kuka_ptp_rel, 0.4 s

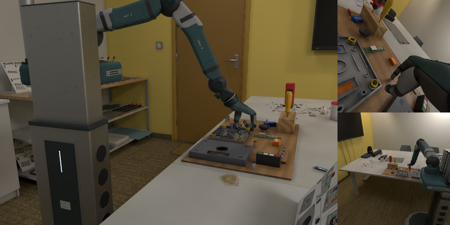R joints 73 65 90 -14 -1, 260 -596 71, 0 -4 -100, 30 -95 4, 12, tips 15 27 124, 15 65 125, 6 44 74. Torso joints 737. Base. Camera -902 -705 416, 91 35 -22, 36 -93 -1

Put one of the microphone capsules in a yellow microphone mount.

PTP_REL {A1 1.60, A2 3.00, A3 -7.07, A4 3.56, A5 0.25}
GRIP(12.5)
